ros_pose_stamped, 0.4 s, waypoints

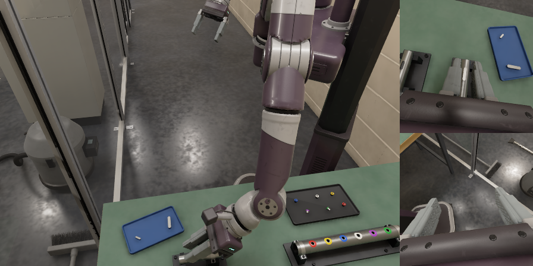R 401 -31 274, 9 67 -73, 100 -4 9, 94. L 47 666 71, 56 47 -69, 64 -77 0, 21. Camera -131 930 693, 38 -66 -65, -86 -50 0
right_pose: {position: {x: 0.4013, y: -0.0305, z: 0.2740}, orientation: {x: -0.658, y: -0.658, z: -0.291, w: 0.221}}
right_gripper: {position: 0.0940}
left_pose: {position: {x: 0.0465, y: 0.6663, z: 0.0712}, orientation: {x: -0.864, y: -0.312, z: -0.371, w: 0.136}}
left_gripper: {position: 0.0207}

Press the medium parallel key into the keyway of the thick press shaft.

right_pose: {position: {x: 0.4012, y: -0.0307, z: 0.2739}, orientation: {x: -0.658, y: -0.658, z: -0.292, w: 0.221}}
left_pose: {position: {x: 0.0469, y: 0.6659, z: 0.0712}, orientation: {x: -0.863, y: -0.313, z: -0.372, w: 0.135}}
left_gripper: {position: 0.0000}
